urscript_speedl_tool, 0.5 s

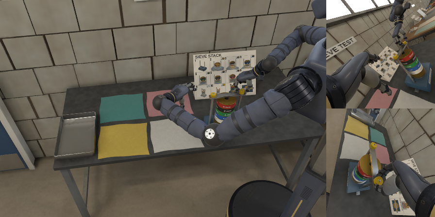R 400 1038 1219, 0 100 -1, -91 1 42, 21, tips 15 27 124, 24 63 125, 6 63 125, -10 43 56, -22 42 51. L 101 997 1119, 38 82 43, -54 58 -61, 96, tips 15 12 123, 21 -106 124, 4 -106 125, -13 -107 122, -28 -104 102. Base. Camera 1324, -2 69 72, 100 3 0

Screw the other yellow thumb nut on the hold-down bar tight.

speedl(in_tool([0.000, 0.000, 0.001, -0.01, 0.01, 0.39]), a=5) # right
rq_move(239) # right
set_thumb([0.000, 0.000, 0.000]) # right
set_index([0.000, 0.000, 0.000]) # right
set_middle([0.000, 0.000, 0.000]) # right
set_ring([0.000, 0.000, 0.000]) # right
set_little([0.000, 0.000, 0.000]) # right
speedl(in_tool([0.000, 0.000, 0.000, 0.00, 0.00, 0.00]), a=5) # left
rq_move(0) # left
set_thumb([0.000, 0.000, 0.000]) # left
set_index([0.000, 0.000, 0.000]) # left
set_middle([0.000, 0.000, 0.000]) # left
set_ring([0.000, 0.000, 0.000]) # left
set_little([0.000, 0.000, 0.000]) # left
set_base([0.000, 0.000, 0.000])
